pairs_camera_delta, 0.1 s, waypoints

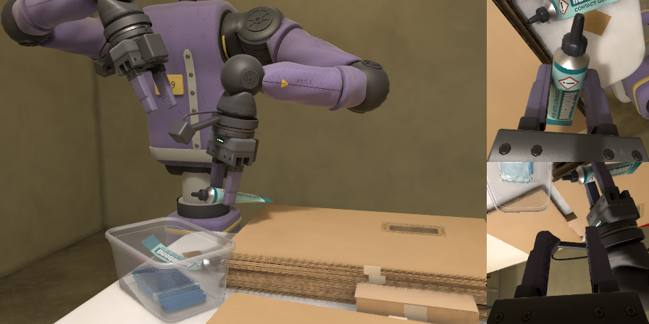R -123 -87 691, 39 92 4, 57 -27 78, 30. L -32 47 726, -17 96 23, -59 -29 75, 28. Camera 284, -2 -99 -17

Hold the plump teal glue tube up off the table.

R: position x=+4 y=+4 z=-4 rotation rx=+4.5 ry=+13.4 rz=-2.2 | L: position x=+2 y=-3 z=-9 rotation rx=+0.0 ry=+5.1 rz=+3.4 grip=-2
